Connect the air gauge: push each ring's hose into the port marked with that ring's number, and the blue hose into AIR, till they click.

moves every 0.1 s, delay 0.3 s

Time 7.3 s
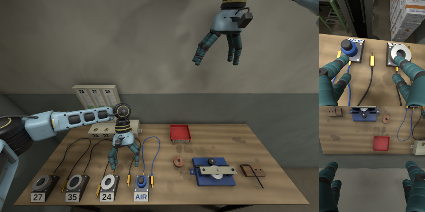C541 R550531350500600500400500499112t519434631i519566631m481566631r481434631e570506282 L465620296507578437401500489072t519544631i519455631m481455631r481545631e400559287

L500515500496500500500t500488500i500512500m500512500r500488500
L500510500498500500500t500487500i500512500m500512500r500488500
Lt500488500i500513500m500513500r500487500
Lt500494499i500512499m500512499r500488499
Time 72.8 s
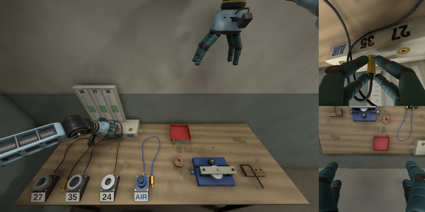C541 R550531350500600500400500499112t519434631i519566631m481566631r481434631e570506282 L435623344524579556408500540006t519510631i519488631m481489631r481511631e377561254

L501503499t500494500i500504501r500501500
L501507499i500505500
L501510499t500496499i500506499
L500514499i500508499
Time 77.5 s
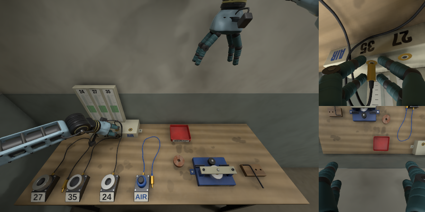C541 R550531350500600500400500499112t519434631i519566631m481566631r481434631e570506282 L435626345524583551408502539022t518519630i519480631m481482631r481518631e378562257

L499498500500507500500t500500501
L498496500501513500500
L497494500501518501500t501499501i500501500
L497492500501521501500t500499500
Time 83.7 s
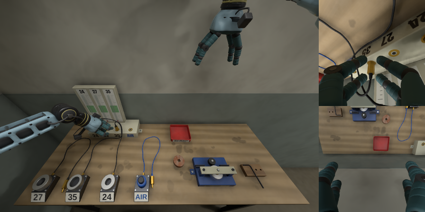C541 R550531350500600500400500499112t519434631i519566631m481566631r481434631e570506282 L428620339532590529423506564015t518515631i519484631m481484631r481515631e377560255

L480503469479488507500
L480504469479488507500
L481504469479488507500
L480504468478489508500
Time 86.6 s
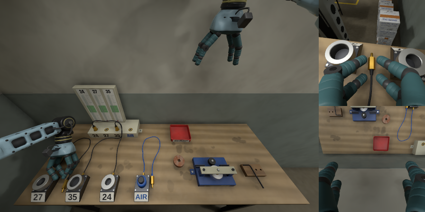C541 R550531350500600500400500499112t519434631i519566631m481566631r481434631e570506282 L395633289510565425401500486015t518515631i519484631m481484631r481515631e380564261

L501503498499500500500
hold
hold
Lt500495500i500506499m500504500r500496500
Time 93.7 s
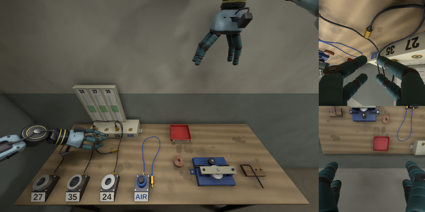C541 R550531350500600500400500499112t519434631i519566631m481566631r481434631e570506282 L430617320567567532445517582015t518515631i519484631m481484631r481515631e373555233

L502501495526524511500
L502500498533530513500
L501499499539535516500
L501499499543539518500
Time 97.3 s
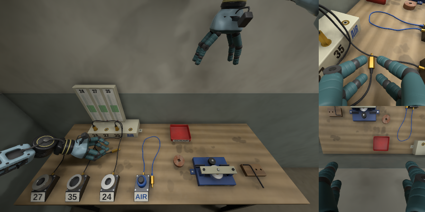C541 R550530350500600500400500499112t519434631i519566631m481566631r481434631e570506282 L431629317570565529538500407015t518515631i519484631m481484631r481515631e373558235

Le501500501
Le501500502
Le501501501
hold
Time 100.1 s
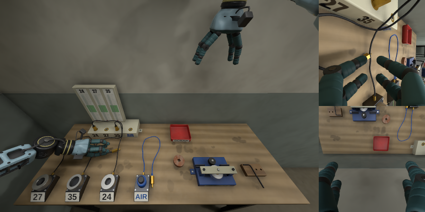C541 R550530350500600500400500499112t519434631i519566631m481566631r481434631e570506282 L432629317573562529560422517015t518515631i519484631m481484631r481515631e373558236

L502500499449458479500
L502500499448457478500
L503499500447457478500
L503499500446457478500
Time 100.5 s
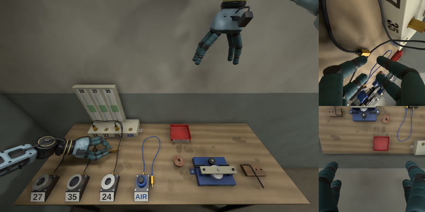C541 R550530350500600500400500499112t519434631i519566631m481566631r481434631e570506282 L433629317574561529525435572015t518515631i519484631m481484631r481515631e373558237

L502500500446458478500
L502500500446458478500
L502500500446458478500
L503499499447459478500
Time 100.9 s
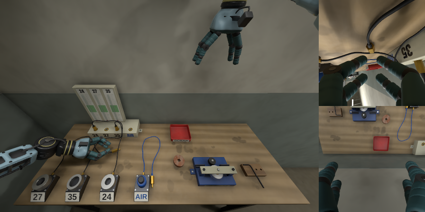C541 R550530350500600500400500499112t519434631i519566631m481566631r481434631e570506282 L433629317575559529469492595015t518515631i519484631m481484631r481515631e373558237

L503500499448460478500
L502499500449461478500
L502500500449462479500
L502500500451464479500
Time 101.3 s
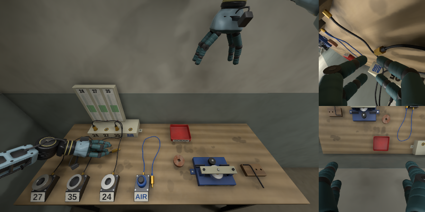C541 R550530350500600500400500499112t519434631i519566631m481566631r481434631e570506282 L433630318576558529437556553015t518515631i519484631m481484631r481515631e373558238

L502500500453465480500
L502499500455467481500
L501499500457469482500
L501499500459471483500
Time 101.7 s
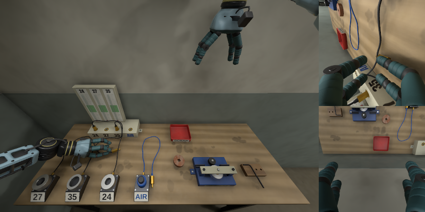C541 R550530350500600500400500499112t519434631i519566631m481566631r481434631e570506282 L434630318577556530451583473015t518515631i519484631m481484631r481515631e374558239

L501500500462473484500
L502500499465475485500
L502500499468477487500
L502499499471480488500
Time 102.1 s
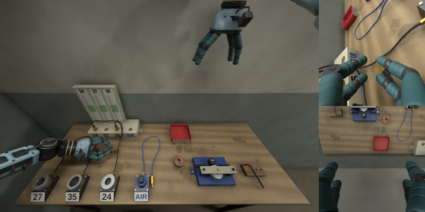C541 R550530350500600500400500499112t519434631i519566631m481566631r481434631e570506282 L434630318578555530482566427015t518515631i519484631m481484631r481515631e374559239

L501499500475482490500
L501499500478485491500
L501499500482487492500
L501499499485490494500
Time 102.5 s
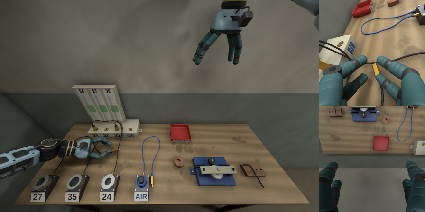C541 R550530350500600500400500499112t519434631i519566631m481566631r481434631e570506282 L435630318579554531518528406015t518515631i519484631m481484631r481515631e374559239

L501500499489493495500
L501500499493495497500
hold
L502499499
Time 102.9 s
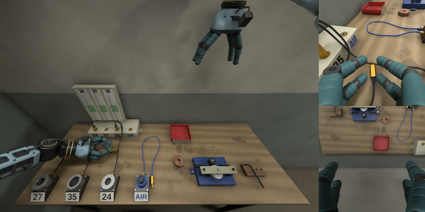C541 R550530350500600500400500499112t519434631i519566631m481566631r481434631e570506282 L435630318579553531534505406015t518515631i519484631m481484631r481515631e374559239

hold
hold
hold
L501502499
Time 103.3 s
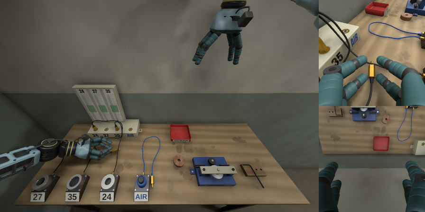C541 R550530350500600500400500499112t519434631i519566631m481566631r481434631e570506282 L435630319579553531537500407015t518515631i519484631m481484631r481515631e374559239

L501506499500500501500
L502511500499500502500
L503515500499500503500
L503516500
L502514499500500502500
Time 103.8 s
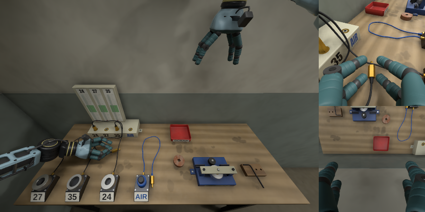C541 R550530350500600500400500499112t519434631i519566631m481566631r481434631e570506282 L435631319579553531537500407015t518515631i519484631m481484631r481515631e374559240

L502510499
L501506499
hold
hold
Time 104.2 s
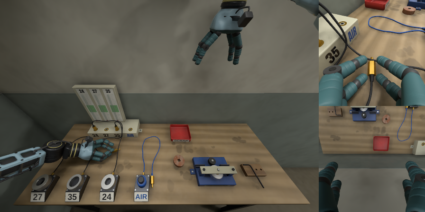C541 R550530350500600500400500499112t519434631i519566631m481566631r481434631e570506282 L435636319578555531537500407015t518515631i519484631m481484631r481515631e374560243

hold
hold
Lt500496500i500504500m500505500r500495500
hold
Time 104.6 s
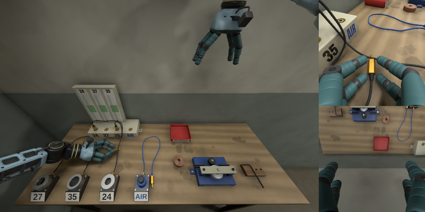C541 R550530350500600500400500499112t519434631i519566631m481566631r481434631e570506282 L435637319577556531537500407015t518515631i519484631m481484631r481515631e374561244

Lt500496500i500504500
Lt500496500i500505500m500505500r500494500
Lt500496500m500505500
Lt500496500i500505500m500505500r500494499
Lt500496500i500505500m500500499r500498499
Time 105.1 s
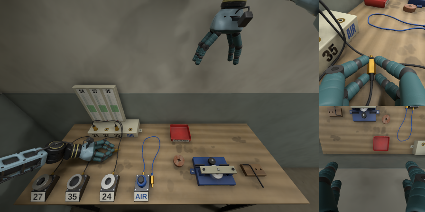C541 R550530350500600500400500499112t519434631i519566631m481566631r481434631e570506283 L435637319577556530537500407007t518511631i519488631m481488631r481513632e374561244

Li500503500m500502499r500497499
Lt500496498i500507497m500510496r500488496
Lt500495497i500509495m500512495r500486494
Lt500499499i500503498m500506498r500492497
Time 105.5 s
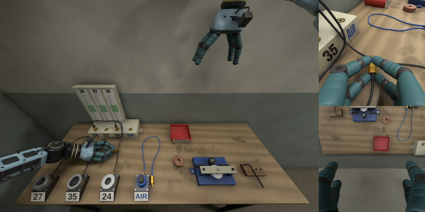C541 R550530350500600500400500499112t519434631i519566631m481566631r481434631e570506283 L435637319577556530537500407000t518507631i519493631m481490631r481513632e374561244

hold
hold
hold
L500499499
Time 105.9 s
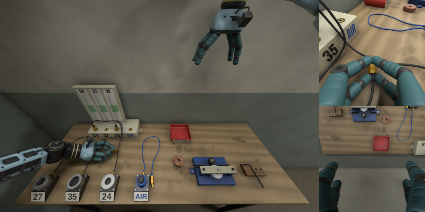C541 R550530350500600500400500499112t519434631i519566631m481566631r481434631e570506283 L435637319577556530537500407000t518507630i519493631m481492631r481512632e374561244

L499498499
L496497498
L492496496
L490496494
L491497495
L494499496
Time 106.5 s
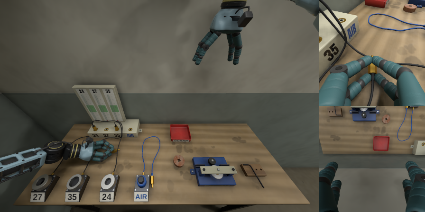C541 R550530350500600500400500499112t519434631i519566631m481566631r481434631e570506282 L434637318577556530537500407000t518507630i519493631m481492631r481512632e374560242

hold
hold
hold
hold
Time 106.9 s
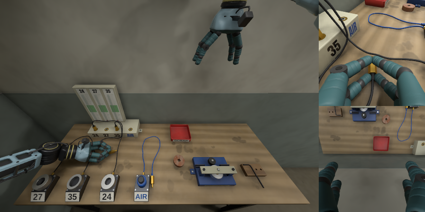C541 R550530350500600500400500499112t519434631i519566631m481566631r481434631e570506282 L431636317577556531537500407000t518507630i519493631m481492631r481512632e374560241

L501497499500502500500
L501496499500504500500
L500494500500506500500
L500494500500508500500
L499494500500508500500
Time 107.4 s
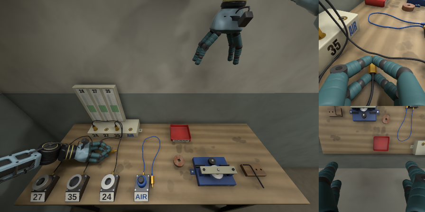C541 R550530350500600500400500499112t519434631i519566631m481566631r481434631e570506282 L431636317578556530536500407000t518507630i519493631m481492631r481512632e374560241

L500495499500507500500
hold
hold
hold
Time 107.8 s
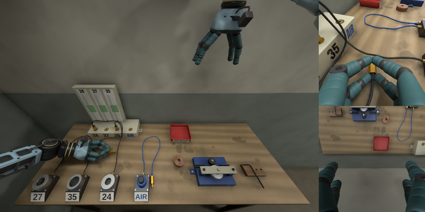C541 R550530350500600500400500499112t519434631i519566631m481566631r481434631e570506282 L431635317580556524528500404000t518507630i519493631m481492631r481512632e374560242

hold
L501502499
L501505499
L500507499
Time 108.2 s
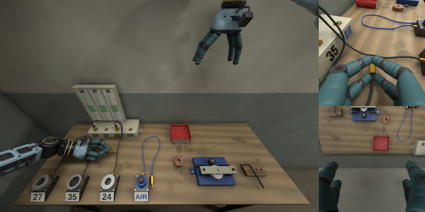C541 R550530350500600500400500499112t519434631i519566631m481566631r481434631e570506282 L431634317580556521525500403000t518507630i519493631m481492631r481511631e374560243

L500508499m500505498
Lt500501499i500500499m500502498r500496498
Lt500506500i500495500m500495500r500503500
Lt500508501i500492501m500491501r500507501
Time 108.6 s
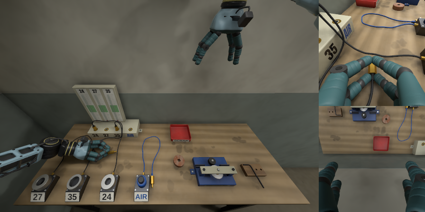C541 R550530350500600500400500499112t519434631i519566631m481566631r481434631e570506282 L431636317580556521525500403000t518507630i519493631m481494630r481509631e374561244

Li500492501m500491501r500507501
Lr500506501
Lm500498500r500502500
hold
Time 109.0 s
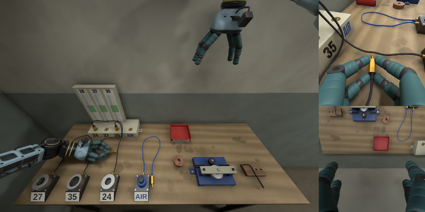C541 R550530350500600500400500499112t519434631i519566631m481566631r481434631e570506282 L431637317580556521525500403008t518513631i519488631m481488631r481513631e374561245

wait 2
L502500499
L503501499
L504501498
hold
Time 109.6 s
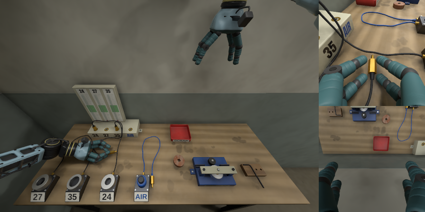C541 R550530350500600500400500499112t519434631i519566631m481566631r481434631e570506282 L431637317580556521525500403014t518515631i519484631m481484631r481516631e375561245

hold
hold
Lt500495500i500505500m500505500r500495500
hold
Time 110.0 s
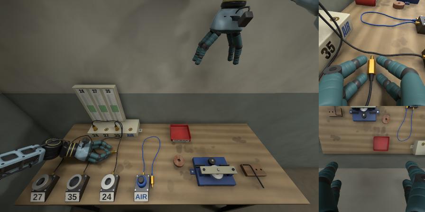C541 R550530350500600500400500499112t519434631i519566631m481566631r481434631e570506282 L431637317580556521525500403014t518515631i519484631m481484631r481516631e375561245

Lt500494500i500505500m500505500r500495500
Lt500494500i500505500m500505500r500495500
Lt500494500i500505500m500505500r500495500
Li500505500m500501500r500499500
Lt500498499i500503499m500505498r500496498
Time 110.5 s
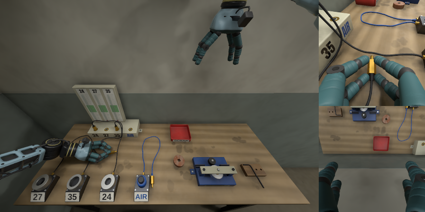C541 R550530350500600500400500499112t519434631i519566631m481566631r481434631e570506282 L431637317580556521525500403005t518510631i519489631m481488631r481512631e375561245

Lt500494496i500511494m500513494r500488494
Lt500498498i500504497m500506497r500494497
hold
hold
hold
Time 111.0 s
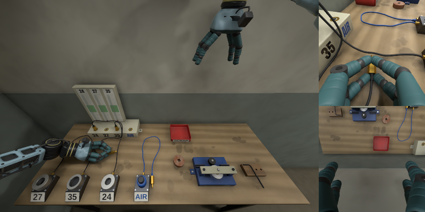C541 R550530350500600500400500499112t519434631i519566631m481566631r481434631e570506282 L431637317580556521525500403000t518505631i519493631m481490631r481510631e374561245

Lt500499499i500502499m500504498r500496498
L500498500t500505500i500496500m500499499r500501499
Lt500512501i500490501m500493500r500508500
L501498500t500513501i500488501m500491500r500509500
L505499500m500492500r500508500
L508499500m500495500
L510499501r500502500
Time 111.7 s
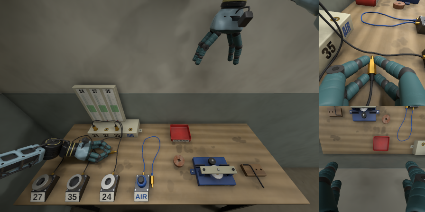C541 R550530350500600500400500499112t519434631i519566631m481566631r481434631e570506282 L431637317580556521525500403010t518513631i519487631m481486631r481514631e375561245

L510499501
hold
L505499500
hold
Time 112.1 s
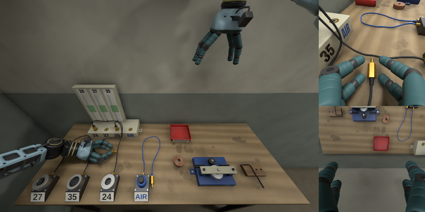C541 R550530350500600500400500499112t519434631i519566631m481566631r481434631e570506282 L433637317580556521525500403023t518520631i519480631m481480631r481520631e375561245

hold
hold
Lt500494499i500506499m500505500r500496500
hold
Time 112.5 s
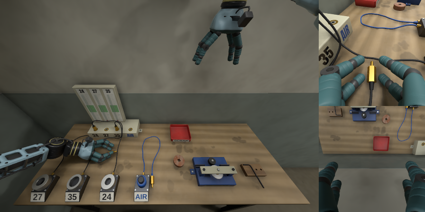C541 R550530350500600500400500499112t519434631i519566631m481566631r481434631e570506282 L435637318580556521525500403023t518520631i519480631m481480631r481520631e375561246

Lt500495500i500506500r500496500
Lt500496500i500505500m500505500r500496500
Lt500496500i500504500m500505500r500496500
Lt500495500i500505500m500499500r500501500
Lt500496500i500505500m500499500r500501500
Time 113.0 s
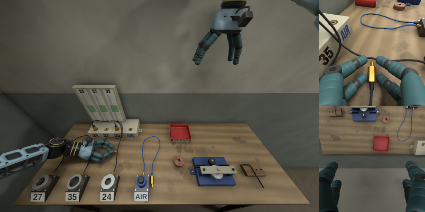C541 R550530350500600500400500499112t519434631i519566631m481566631r481434631e570506282 L435637318580556521525500403012t518514631i519486631m481484631r481516631e375561246

Lt500496500i500505500
Lt500496500i500505500
Lt501500500i500501499m500502499r500498499
Lt500497498i500507497m500509497r500491497
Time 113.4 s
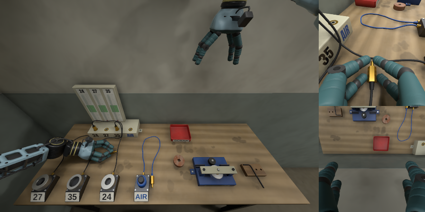C541 R550530350500600500400500499112t519434631i519566631m481566631r481434631e570506282 L435637318580556521525500403000t518508631i519492631m481484631r481517631e375561246

Lt500491495i500515492m500518493r500483493
Lt500485492i500522487m500525488r500476488
Lt500491496i500514493m500516493r500485494
Lt500499499i500503498m500505498r500495498
Lt500501500i500500499m500503499r500498499
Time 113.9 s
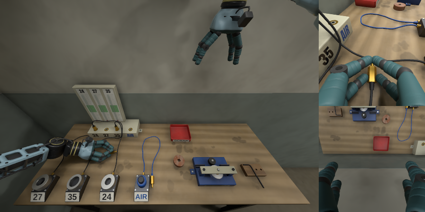C541 R550530350500600500400500499112t519434631i519566631m481566631r481434631e570506282 L435637318580556521525500403000t518506630i519495630m481488630r481513630e375561246

Lt500501500m500503499
Lr500497499
hold
Lt500493497i500510495m500512495r500488496
Lt500487494i500519490m500521490r500479491
Lt500487493i500520488m500523488r500477489
Lt500494497i500510495m500513494r500487495
Lt500501500i500499500m500503499r500498499
Lt500502500
Li500499500m500503499r500498499
Lt500499500i500502499m500505498r500495499
Lt500492496i500512494m500515493r500485494
Lt500486493i500520488m500523488r500477489
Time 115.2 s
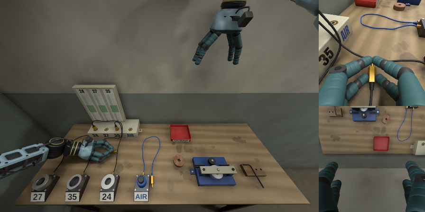C541 R550530350500600500400500499112t519434631i519566631m481566631r481434631e570506282 L435637318580556521525500403000t518508630i519493629m481487631r481514630e375561246

Lt500488494i500518490m500522490r500479490
Lt500496498i500508496m500512495r500489495
Lt500503501i500498501m500502500r500498500
Li500498501
Lm500503499
Lt500499500i500501499m500505498r500495498
Lt500492496i500511494m500515493r500485493
